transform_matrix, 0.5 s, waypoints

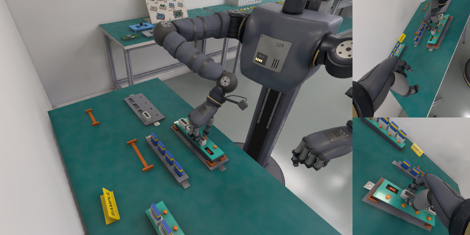R 465 -12 67, 1 1 -100, 99 -15 1, 14, tips 16 32 124, 24 61 125, 7 61 124, -10 43 56, -22 42 51. L 408 317 184, -1 1 -100, -74 67 1, 27, tips 15 -18 124, 15 -76 125, 7 -43 74, -10 -40 66, -21 -39 59. Base. Camera 919 356 646, -51 -57 -64, -75 66 1
right matrix: 0.146 0.989 0.015 0.465 0.989 -0.146 0.008 -0.012 0.010 0.014 -1.000 0.067; gripper: 0.014; thumb: 0.016 0.032 0.124; index: 0.024 0.061 0.125; middle: 0.007 0.061 0.124; ring: -0.010 0.043 0.056; little: -0.022 0.042 0.051
left matrix: -0.674 -0.738 -0.009 0.408 -0.738 0.674 0.011 0.317 -0.003 0.014 -1.000 0.184; gripper: 0.027; thumb: 0.015 -0.018 0.124; index: 0.015 -0.076 0.125; middle: 0.007 -0.043 0.074; ring: -0.010 -0.040 0.066; little: -0.021 -0.039 0.059
base: 0.000 0.000 0.000

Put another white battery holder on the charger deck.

right matrix: 0.146 0.989 0.007 0.464 0.989 -0.146 0.001 -0.013 0.002 0.007 -1.000 0.061; gripper: 0.000; thumb: 0.020 0.055 0.115; index: 0.021 0.048 0.120; middle: 0.006 0.051 0.120; ring: -0.011 0.042 0.056
left matrix: -0.674 -0.738 -0.010 0.410 -0.738 0.674 0.011 0.317 -0.002 0.015 -1.000 0.183; little: -0.022 -0.039 0.060
